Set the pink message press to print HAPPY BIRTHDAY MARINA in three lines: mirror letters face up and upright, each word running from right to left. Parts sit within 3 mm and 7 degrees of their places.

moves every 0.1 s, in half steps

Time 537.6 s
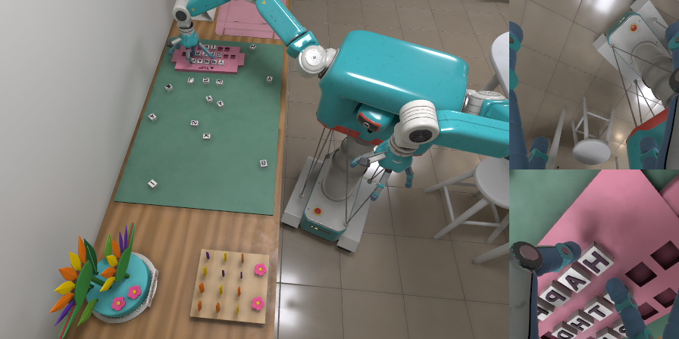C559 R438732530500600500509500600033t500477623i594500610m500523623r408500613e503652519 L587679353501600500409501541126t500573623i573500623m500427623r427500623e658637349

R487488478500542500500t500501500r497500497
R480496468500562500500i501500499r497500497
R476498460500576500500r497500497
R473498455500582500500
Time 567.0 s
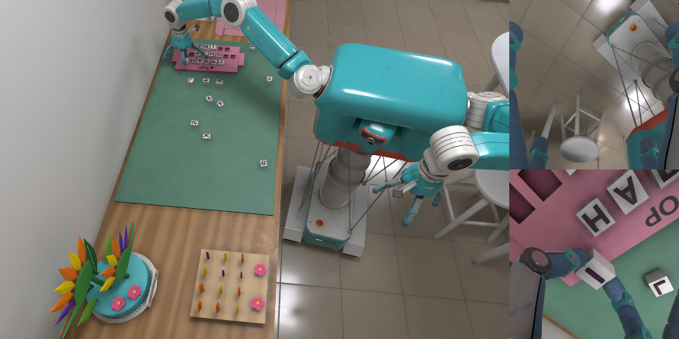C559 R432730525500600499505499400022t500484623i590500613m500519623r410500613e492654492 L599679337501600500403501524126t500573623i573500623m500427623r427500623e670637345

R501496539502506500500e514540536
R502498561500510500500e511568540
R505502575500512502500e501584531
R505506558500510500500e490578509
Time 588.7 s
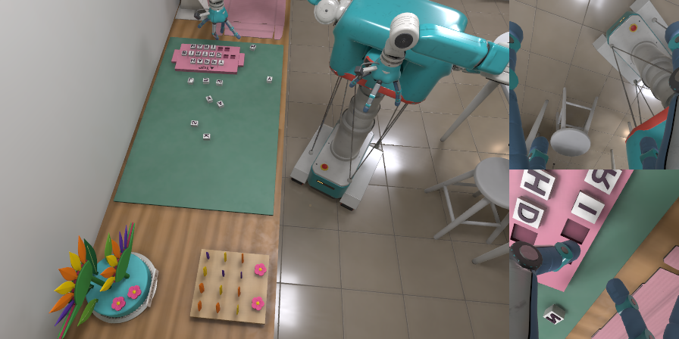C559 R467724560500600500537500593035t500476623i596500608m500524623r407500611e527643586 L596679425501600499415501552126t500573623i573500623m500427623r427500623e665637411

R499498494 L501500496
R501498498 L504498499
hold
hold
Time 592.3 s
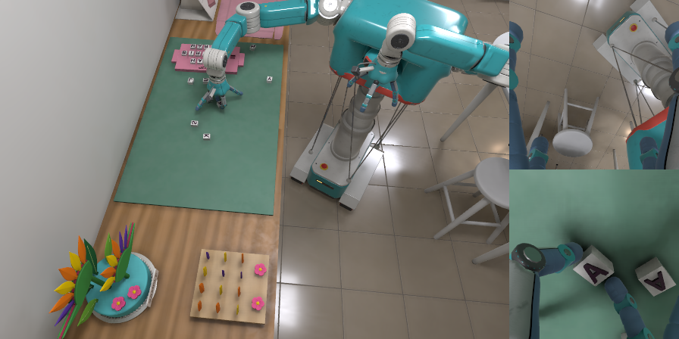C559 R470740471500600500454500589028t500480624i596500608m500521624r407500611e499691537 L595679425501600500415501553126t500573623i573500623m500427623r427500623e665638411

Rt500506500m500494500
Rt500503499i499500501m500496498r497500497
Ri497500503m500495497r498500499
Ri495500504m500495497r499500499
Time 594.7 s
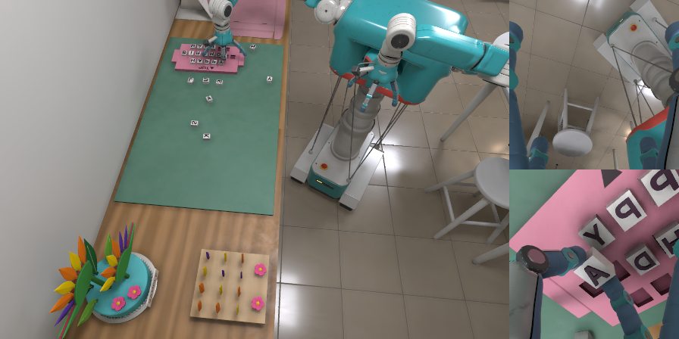C559 R472731534500600500501500600022t500482623i590500614m500517623r411500614e519651583 L595679425501600500415501553126t500573623i573500623m500427623r427500623e664638411

R502510551500512500500
R502506526
hold
hold
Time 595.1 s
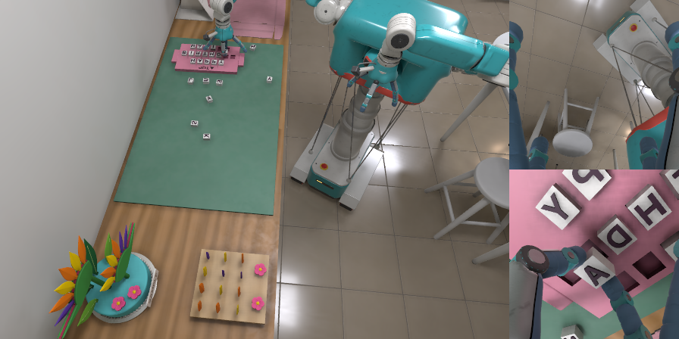C559 R473733541500600499506501600022t500482623i590500614m500517623r411500614e522648584 L595679425501600500415501553126t500573623i573500623m500427623r427500623e665638411

R500498500502500500500
hold
hold
hold
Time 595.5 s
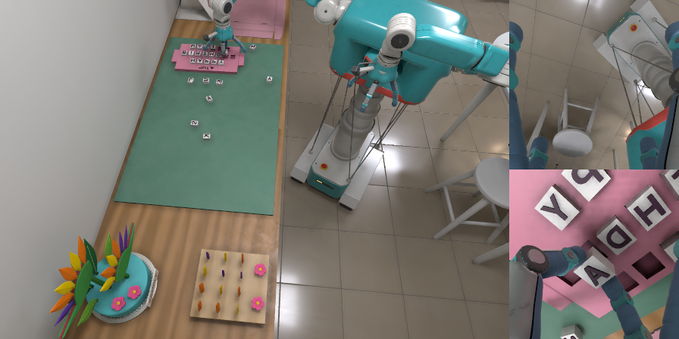C559 R472733541500600500506500600022t500482623i590500614m500517623r411500614e521648584 L595679425501600500415501553126t500573623i573500623m500427623r427500623e665638411

hold
hold
hold
hold
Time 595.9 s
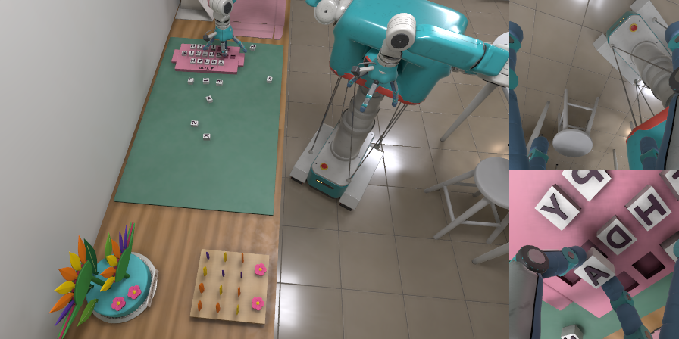C559 R472733541500600500506500600022t500482623i590500614m500517623r411500614e521648584 L595679425501600500415501553126t500573623i573500623m500427623r427500623e665638411

R503504497
R507512496
R505512497
R502510500
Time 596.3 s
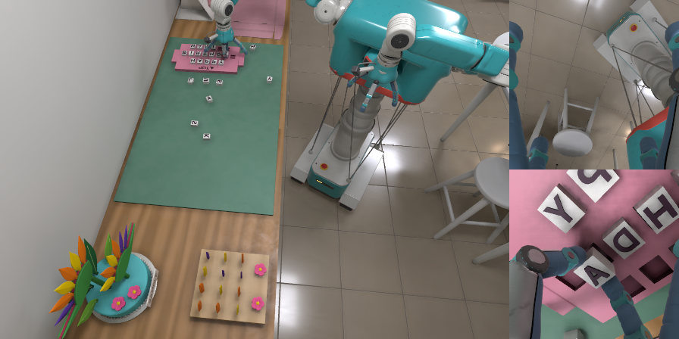C559 R473735540500600500506500600022t500482623i590500614m500517623r411500614e521649583 L595679425501600500415501553126t500573623i573500623m500427623r427500623e665638411

R500508502
R500506502
hold
hold
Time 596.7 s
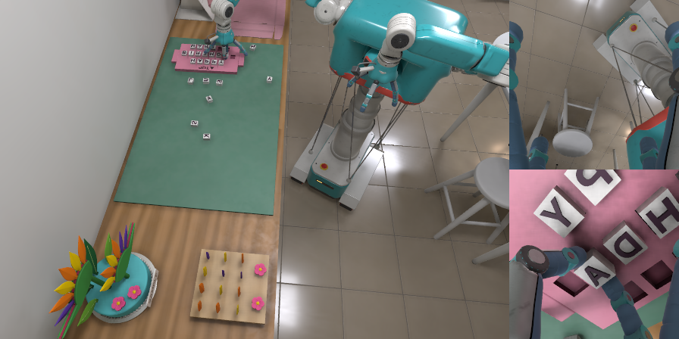C559 R473737540500600500506500600022t500482623i590500614m500518623r411500614e520649583 L595679425501600500415501553126t500573623i573500623m500427623r427500623e665638411

hold
Rt500501500i501500499m500498500
Rt500499500i501500500m500499500
Rt500498500m500501500
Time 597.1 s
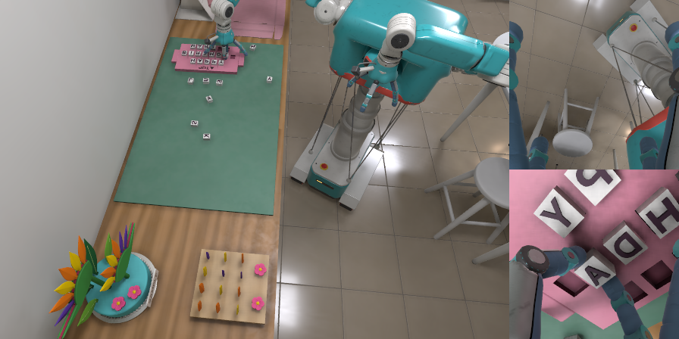C559 R473737540500600500506500600023t500482623i589500614m500518624r411500614e520649583 L595679425501600500415501553126t500573623i573500623m500427623r427500623e665638411

Rt500497500m500503500
Rt500497500
Rt500499500
hold
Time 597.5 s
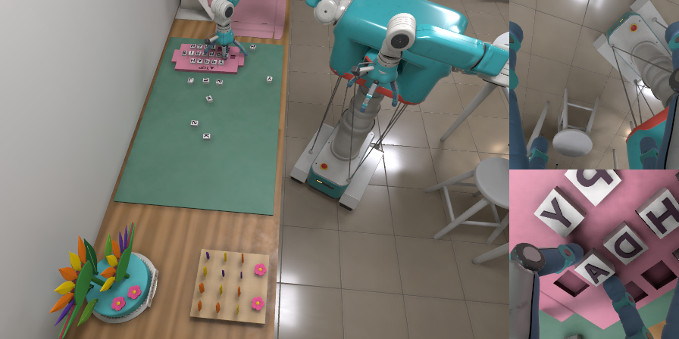C559 R473737540500600500506500600028t500479623i590500614m500521624r411500614e520649583 L595679425501600500415501553126t500573623i573500623m500427623r427500623e665638411

hold
R500490502t500498500m500502500
R500474502t500498500
R506466492t500498500i501500499m500503500r497500498
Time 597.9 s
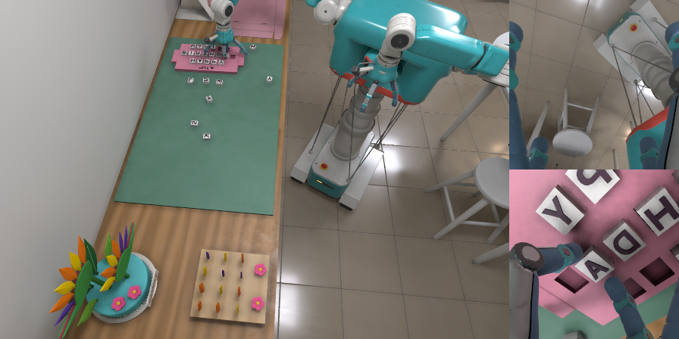C559 R473734540500600500506500600031t500478623i590500614m500522624r411500614e521648583 L595679425501600500415501553126t500573623i573500623m500427623r427500623e665638411

R519472477500502500500t500498500i504500497r495500497
R539482456500504500500i505500496r495500496
R559490437500506500500r496500497
R577496425500506498500i502500498r498500498
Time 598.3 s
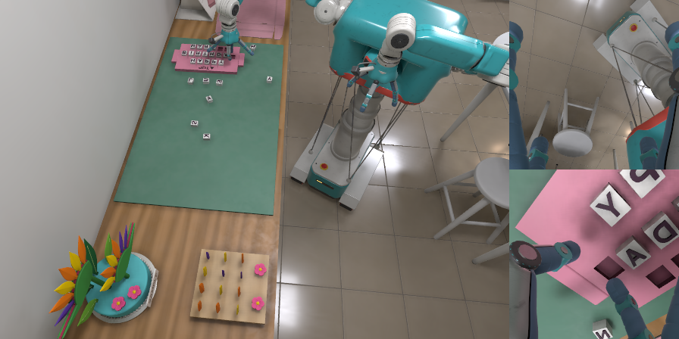C559 R481731531500600500509500600035t500476623i595500610m500524624r406500611e521647583 L595679425501600500415501553126t500573623i573500623m500427623r427500623e665638411

R589498422500506498500r497500497
R598496426500508500500i502500498
R603496433500510500500i503500497r497500497
R602496443498508500500r498500498
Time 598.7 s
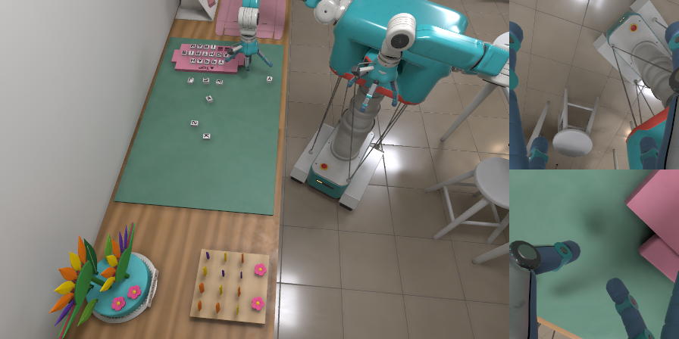C559 R501731515500600501514499599035t500476623i594500611m500524624r406500611e516653581 L595679425501600500415501553126t500573623i573500623m500427623r427500623e665638411

R596498453498508499500
R581500467500506498500i502500498
R561504478500504500500r498500498
R537504489500504500500
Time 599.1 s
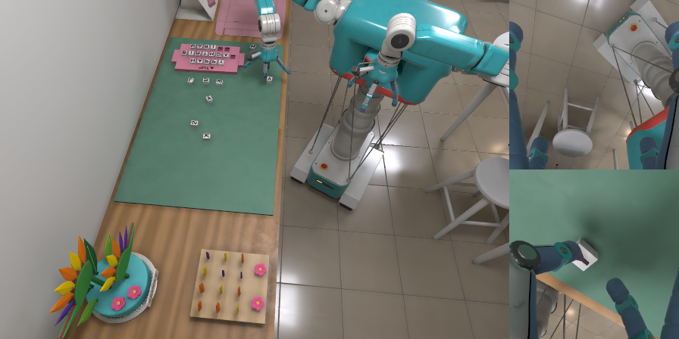C559 R518731507499600500519500598035t500476623i593500611m500524624r407500611e509664577 L595679425501600500415501553126t500573623i573500623m500427623r427500623e665638411

R516500496i502500498
Rr498500498
hold
R500498502i502500498r498500498
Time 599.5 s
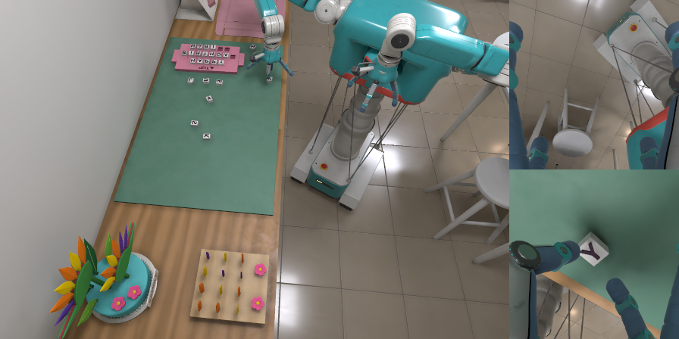C559 R520732506500600500520500598035t500476623i593500612m500524624r408500612e508666576 L595679425501600500415501553126t500573623i573500623m500427623r427500623e665638411

R502508501r498500498
R504524499500498498500i502500498r498500498
R503534497i502500498
R500534500i502500498
